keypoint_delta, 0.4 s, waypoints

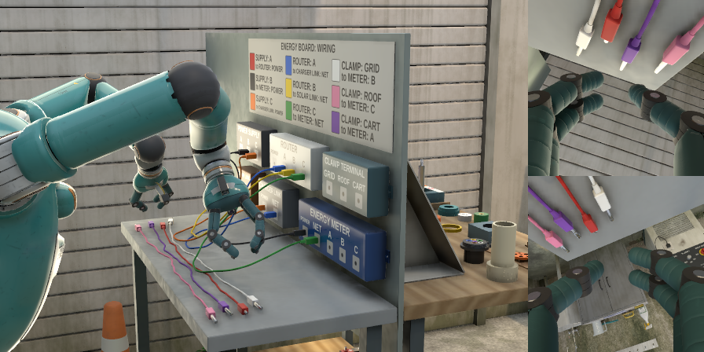R -43 400 1353, 31 74 -60, 95 -28 15, 22, tips 0 -20 146, 12 19 146, -12 19 146. L -300 445 1907, -11 74 67, -86 27 -44, 22, tips 0 20 146, 12 -19 147, -12 -19 146. Base. Camera 510, 0 19 98, 100 1 0

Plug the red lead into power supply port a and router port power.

R496552476496499499488501494t500500500i500499500m500500500 L527520475497501497505499501t500500500i500500500m500500500 B500500500
